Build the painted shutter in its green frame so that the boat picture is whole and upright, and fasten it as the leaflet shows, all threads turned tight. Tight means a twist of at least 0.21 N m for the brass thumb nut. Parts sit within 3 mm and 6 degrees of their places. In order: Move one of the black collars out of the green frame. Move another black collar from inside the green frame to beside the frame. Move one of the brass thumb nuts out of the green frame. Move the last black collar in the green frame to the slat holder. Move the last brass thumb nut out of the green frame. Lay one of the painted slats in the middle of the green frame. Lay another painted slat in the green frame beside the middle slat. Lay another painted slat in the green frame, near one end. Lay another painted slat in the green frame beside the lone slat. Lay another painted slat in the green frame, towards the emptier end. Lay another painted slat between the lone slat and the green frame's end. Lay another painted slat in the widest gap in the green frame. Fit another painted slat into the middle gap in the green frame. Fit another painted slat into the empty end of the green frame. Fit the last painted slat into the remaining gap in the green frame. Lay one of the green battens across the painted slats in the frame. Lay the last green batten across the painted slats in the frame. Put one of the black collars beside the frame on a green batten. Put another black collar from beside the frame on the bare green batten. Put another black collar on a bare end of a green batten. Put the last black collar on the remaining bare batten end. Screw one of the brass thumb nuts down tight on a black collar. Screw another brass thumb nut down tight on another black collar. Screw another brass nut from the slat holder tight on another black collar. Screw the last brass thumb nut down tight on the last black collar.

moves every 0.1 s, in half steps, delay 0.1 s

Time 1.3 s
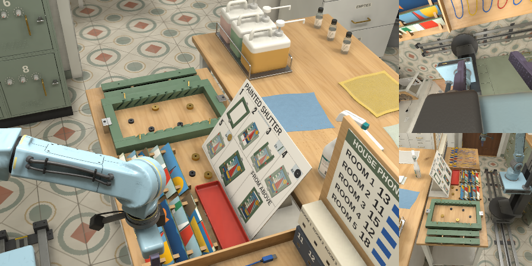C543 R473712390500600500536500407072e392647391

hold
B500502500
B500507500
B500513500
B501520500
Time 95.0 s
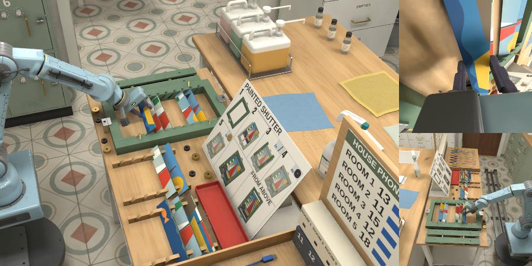C543 R450776573561577521574436521039e351697541

R493508495
R491510495500498500500
R489512496500498500500
R487512496498496498500
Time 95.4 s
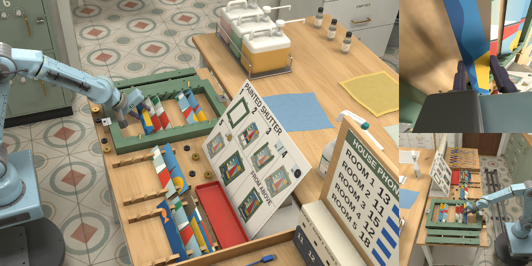C543 R448777573561576521573436522039e350697540

R485514496496496499500
R487512496496498501500
R491506497
R498502498
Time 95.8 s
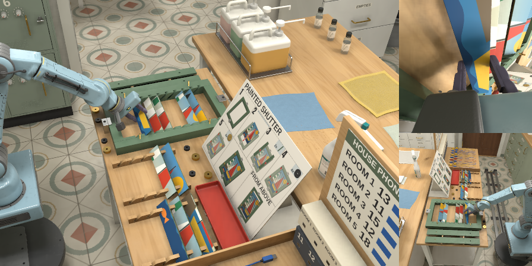C543 R445780572561577521573436525039e349696540

hold
hold
R502500500500500498518
hold
R500500500500500500500
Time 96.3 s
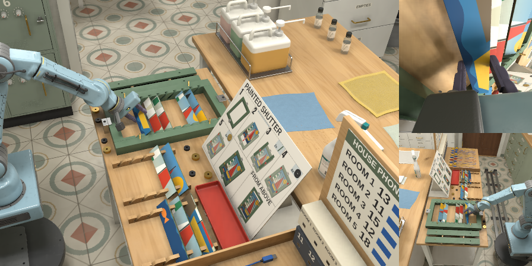C543 R446780572561576521572435525042e349696540

R500500500
R498502498500500502500
R487508496497500507500
R479512493494500513500
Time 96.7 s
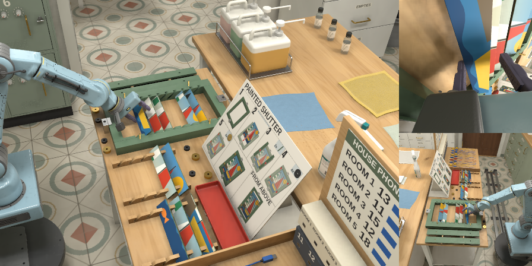C543 R445780572560577521573437525057e348696540

R477510494491498522500
R480506491490500526500
R480496491492500524500
R481484493493500519500
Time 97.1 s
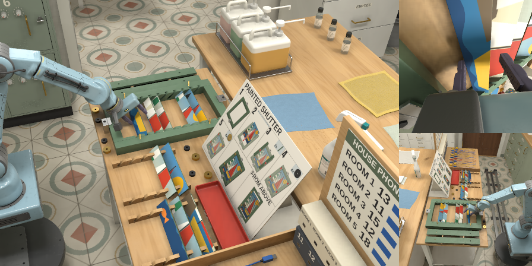C543 R440782570547587516582451529057e348696540

R481468493496500511500
R484460488499500504500
R500464453
R521476418
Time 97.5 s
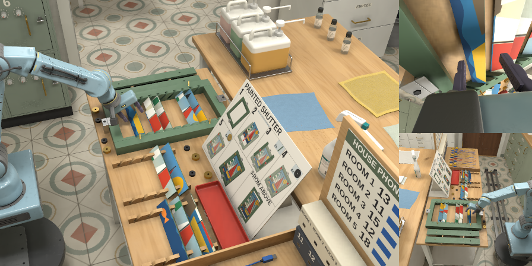C543 R437776568540590514585457530057e345695539

R530488400
R530496400
R530498400
R530500398
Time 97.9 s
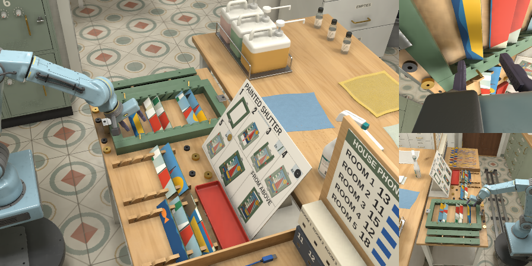C543 R442772548540591514585458530057e346695534

R532500398
R532500398e533512478
R532500398
R531500402
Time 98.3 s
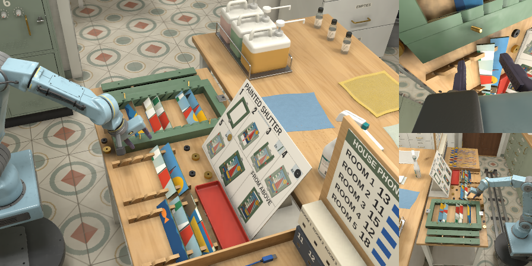C543 R450772523540591514585458530057e354698527

R532500396
R530500398
R530500400
R530500400
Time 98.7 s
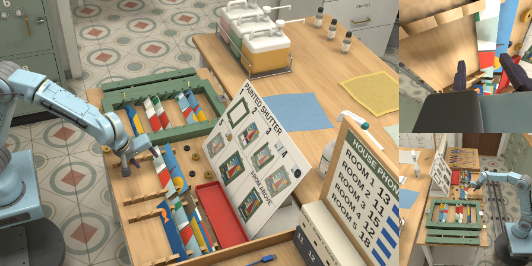C543 R456772500540591514585458530057e363703518

R532500399
R532500398
R530500398
R530502400500500500500e537548431
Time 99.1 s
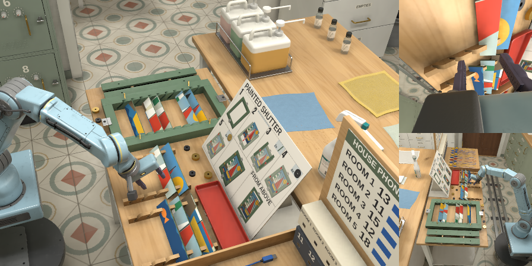C543 R462772480540591514585458530057e370708509

R532504398e535556417
R530506398e536564421
R529516404
R527528417
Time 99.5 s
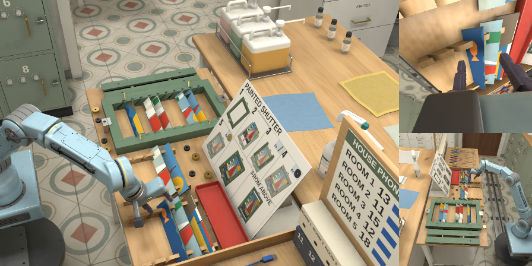C543 R469773458540591514586458530057e378721492

R519528440
R511524466
R506512487
hold
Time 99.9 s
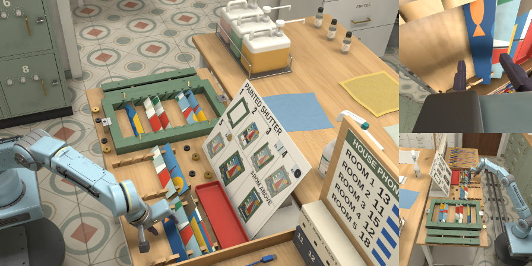C543 R473778444540591514585458530057e385733483

hold
hold
hold
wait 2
R509510505
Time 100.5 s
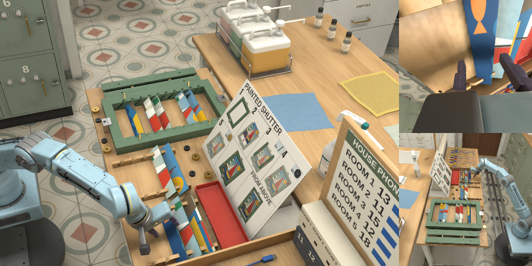C543 R473779444540591514585458530057e385734483

R519520507
R519522507
R513514504
R509506505
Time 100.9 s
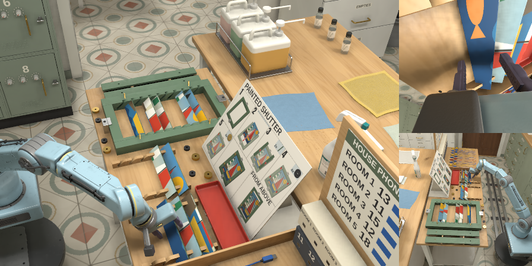C543 R476783445540591514586458530057e388737483

R507504503
R509502503
R511500502500500498500
R513500504502500489500
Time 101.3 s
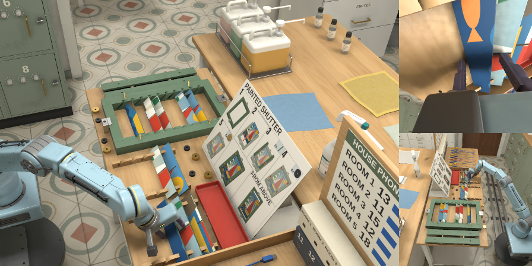C543 R478783445540591514585458530057e389739483

R513498504507500481500
R511498504508500476500e468480479
R511498504509500478500e468484475
R507498503506500487500e481492483
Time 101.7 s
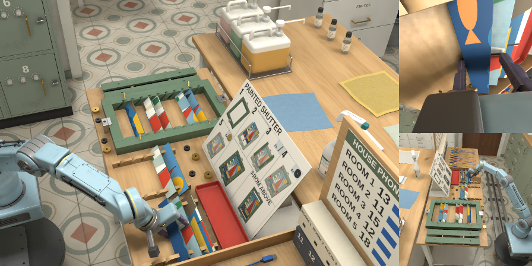C543 R481783446552583518579445528057e384735479

R504500501501500496500
hold
hold
R500500500500500500460
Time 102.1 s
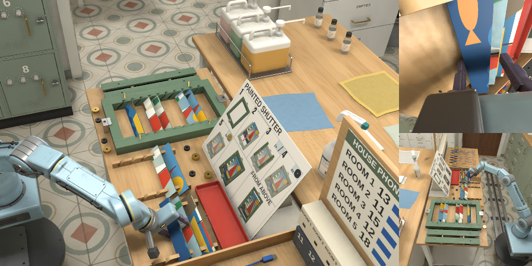C543 R482783446555581519576441527057e383735478

R500500500500500500460
R500500500500500500460
R500498500500500500460
R500500500500500500490
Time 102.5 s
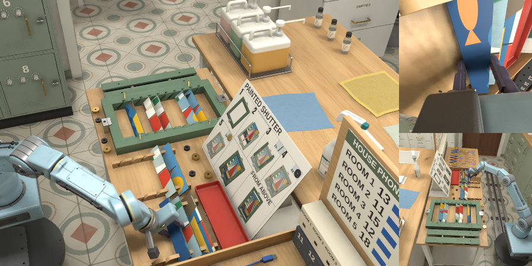C543 R482783446555581519576441527040e383735478

R500500500500500500490
R500498502500500500490
R511490504500500498500
R524476508
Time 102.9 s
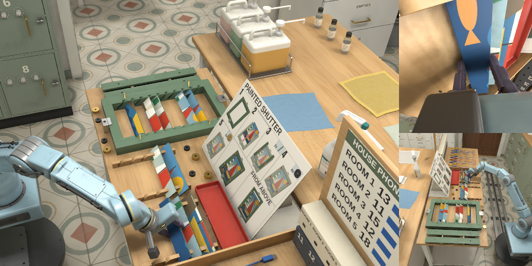C543 R482783447555581519576441527039e383735478

R524462510501500496500
R516452512503500491500
R499438531503500493500
R483430557
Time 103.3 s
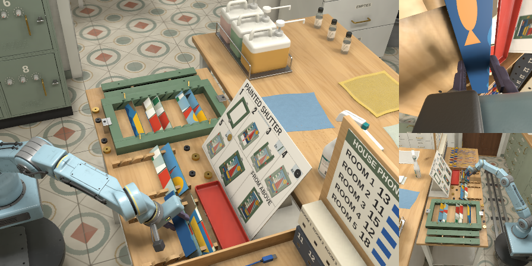C543 R486774449559578520574438526039e384734481

R471444582
R466470591
R463486597502502500500
R462494600
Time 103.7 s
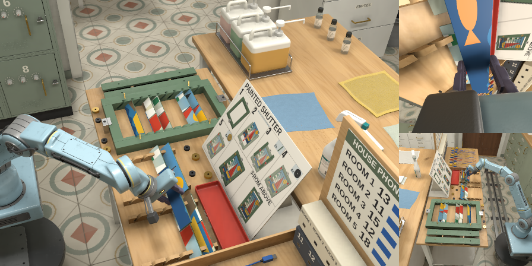C543 R481764465559578520573437526039e377721489

R464498599
R464500603
R464500601
R464500599502500502500
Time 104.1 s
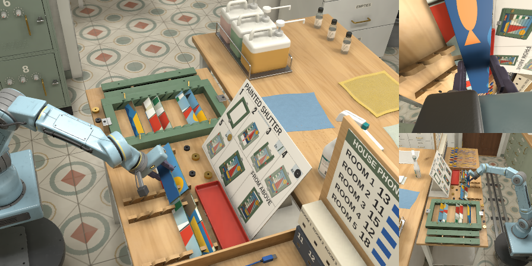C543 R473763487560578520573437525039e365708501

R462500601
R464500601500502500500
R464500599500502500500
R464500599
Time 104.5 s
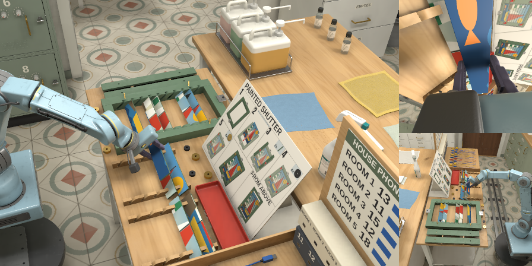C543 R464763512560577520574437524039e354699515

R464500599
R464500601502500500500
R464500599
R464500599
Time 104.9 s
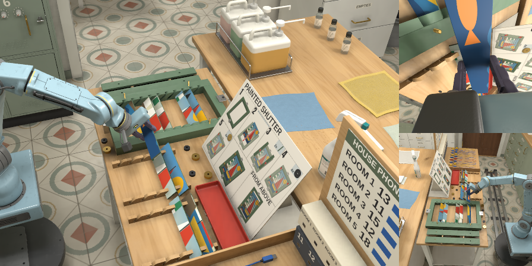C543 R457763532560577521574436523039e349696523

R464500599500502502500
R464500601
R464500599
R465504593502500500500
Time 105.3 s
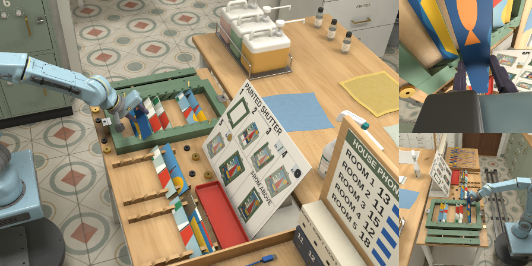C543 R448763557560578520574437522039e341694532

R472528578
R484552549
R492552526
R497538507
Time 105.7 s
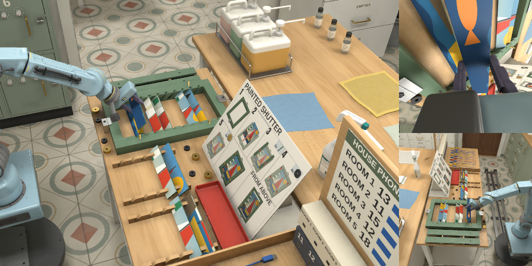C543 R443770572560577521574437522039e343694536

R500520500
hold
hold
hold
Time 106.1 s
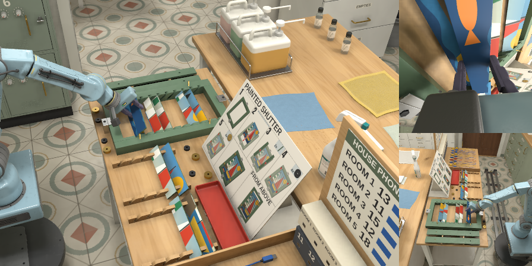C543 R442774572560577521574437521039e344695536

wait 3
R499508496500502498500
R499514494
R499512492
R496508490
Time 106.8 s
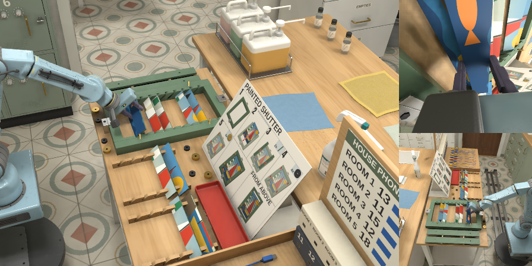C543 R442776571561577520574436521039e345695536

R493508495500498500500
R493510495
R489510496498498498500
R487512494496496499500
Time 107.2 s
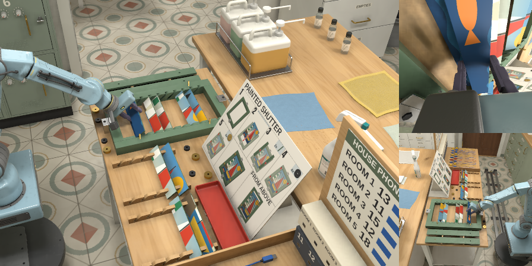C543 R441777570561576521573436522039e344694536

R487514494496496499500
R487512494496498499500
R491508497498498500500
hold
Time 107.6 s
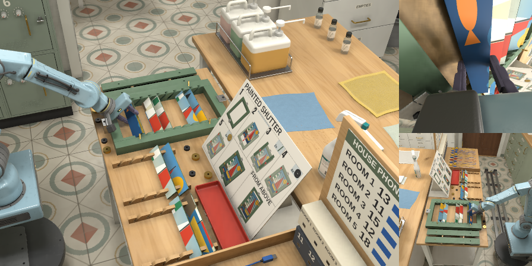C543 R438779569561576521572435525039e343694536

hold
hold
R500500500500500500518
hold
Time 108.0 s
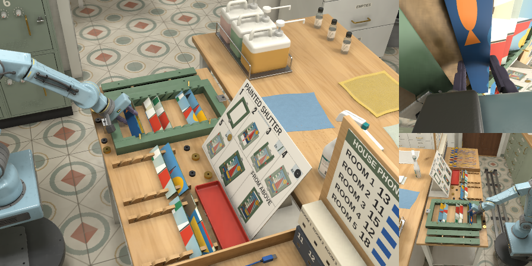C543 R437780569561577521572436526039e343694536

hold
hold
R500500500498500502500
R491504497494502515500
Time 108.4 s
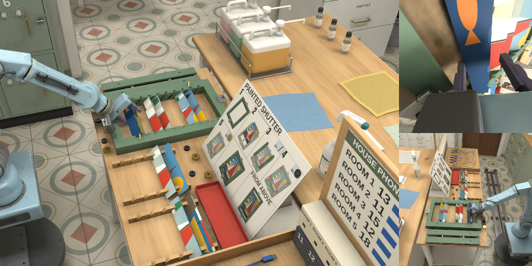C543 R437780569561577521572436526057e343694536

R483506495490502528500
R485500494489500532500
R487488496490500528500
R483468495495500517500
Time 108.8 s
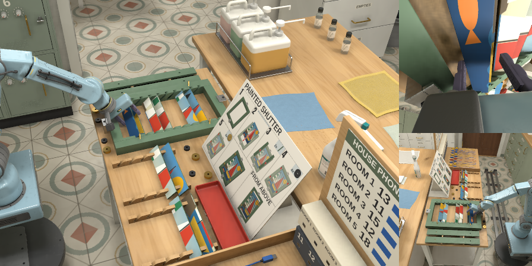C543 R435780568547587515582451529057e344695536

R482454487
R504468453
R529490420
R543500404
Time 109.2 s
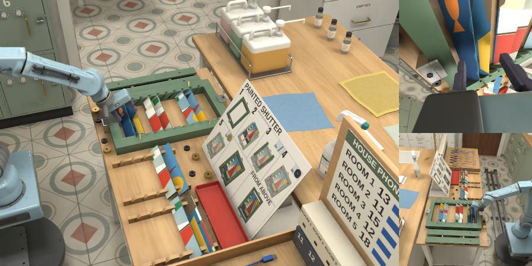C543 R434773561540591513585458530057e341694533

R543500402
R541502404
R543500404
R543500402
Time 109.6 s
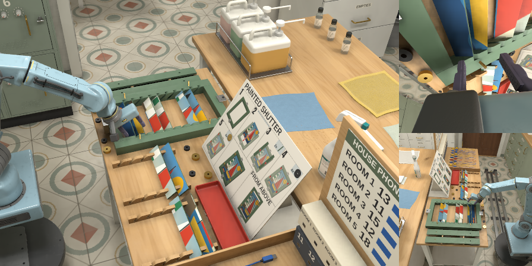C543 R443773539540591513585458530057e348696527

R543500402
R541500402
R541500404
R543500402
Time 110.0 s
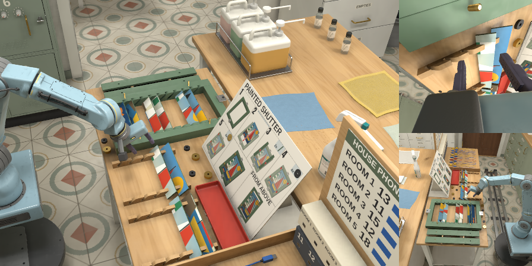C543 R451773520540591513585458530057e354698521

R543500406
R543500404
R541500404
R543500402
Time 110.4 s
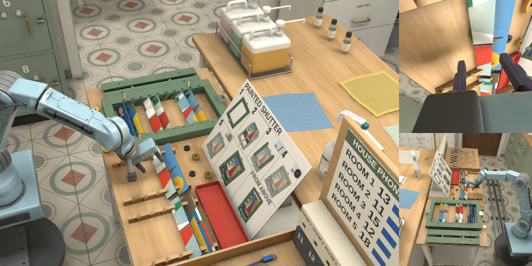C543 R462773496540591513585458530057e366706508

R541500404
R543500402
R541500404
R541502404
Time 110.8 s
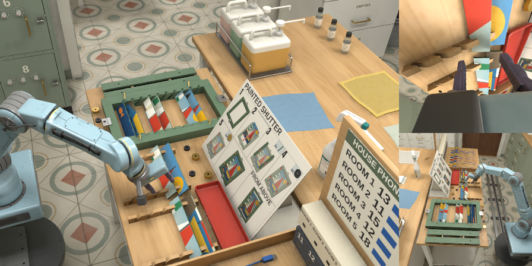C543 R471773474540591513586458530057e377717496

R541506406
R537514417
R531520430
R525520443
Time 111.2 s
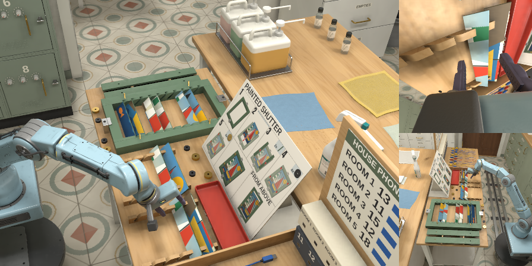C543 R479775455540591513586458530057e388734485

R518522459
R510520476
hold
hold
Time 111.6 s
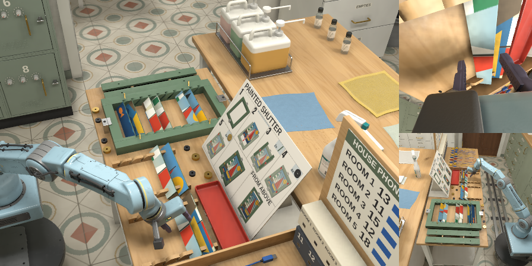C543 R482779447540591513585458530057e392743482

hold
hold
hold
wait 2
R513510504
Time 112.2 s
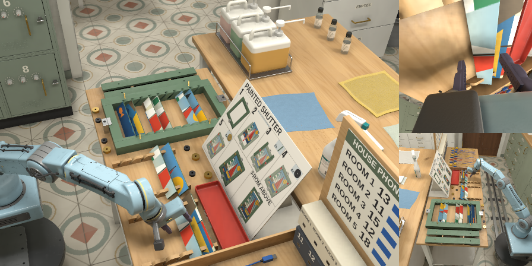C543 R482779447540591513585458530057e392743482

R523518506500500502500
R521522507
R513514504
R509506503
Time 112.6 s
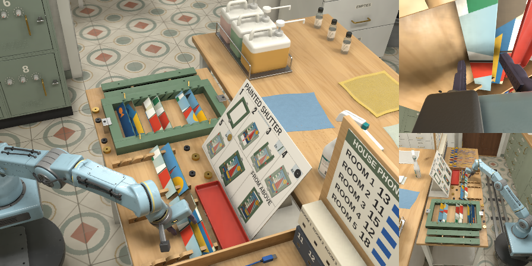C543 R486782448540591513586458530057e397751482

R506506501
R508500501
R511500502500500498500
R511504502503500493500
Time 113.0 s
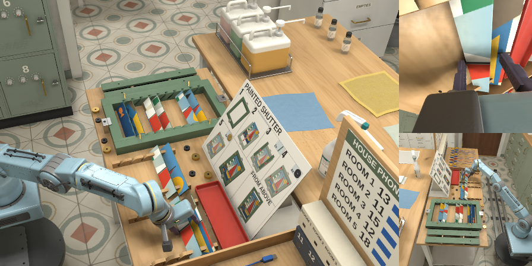C543 R488783449540591513586458530057e400757482

R507500505504500487500
R509500505506500485500
R509498507507498483500
R513498504507498481500
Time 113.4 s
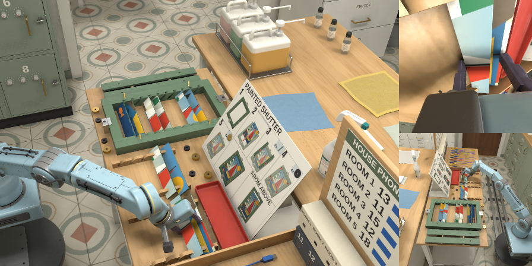C543 R490783450549585517580448528057e394747481

R509498503504500485500
R504498501
hold
hold
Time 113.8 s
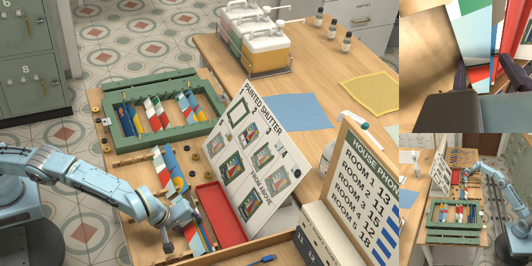C543 R491783450555582519577442528057e392745480

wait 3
R500502498
hold
hold
R500500498502500498460
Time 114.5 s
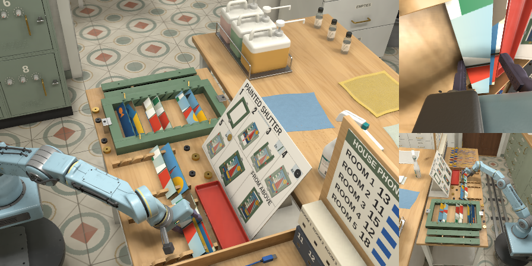C543 R491783450555582519577442528057e392745480

R500500500502500498460
R500500500500500500460
R500500502500500500460
R500500500500500500490
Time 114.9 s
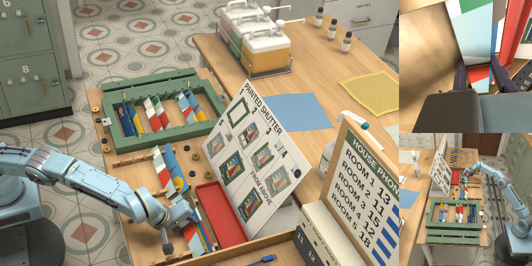C543 R491783450556581519576441527039e391744479

R500500500500500500490
R502500500500500500490
R509492505
R522482509500500498500
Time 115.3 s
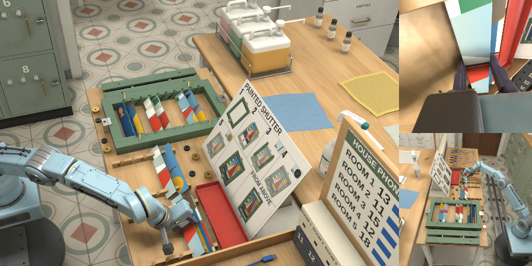C543 R492782450556581519576441527039e392746480

R524468508501500496500
R519458507503500493500
R511462518503500493500
R504480536
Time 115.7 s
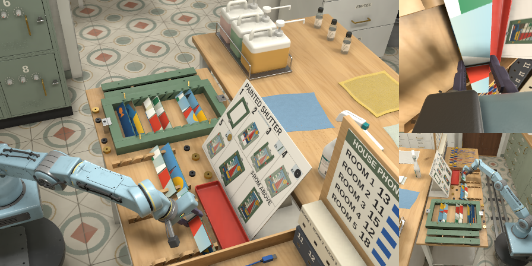C543 R496775452558579520574438526039e396752481

R498488547
R498490549
R497492555
R497494580
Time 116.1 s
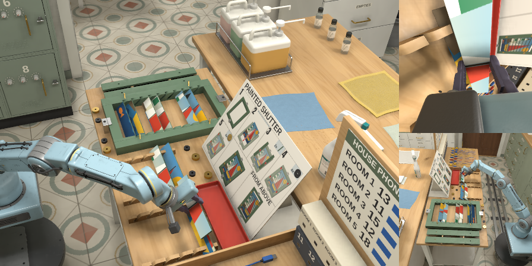C543 R496772464559578520574438526039e391738486

R494496602500502500500
R494498610
R494500610e483450559
R496500610502500500500e488460561
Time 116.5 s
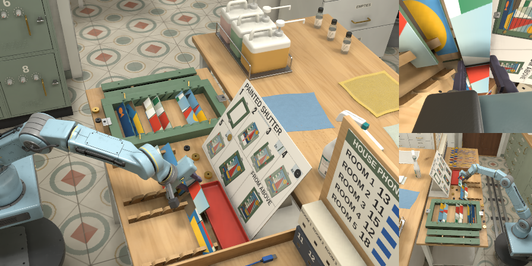C543 R495772484559578520574437525039e387727495

R495498608
R495500608
R496500610
R494500610502502502500
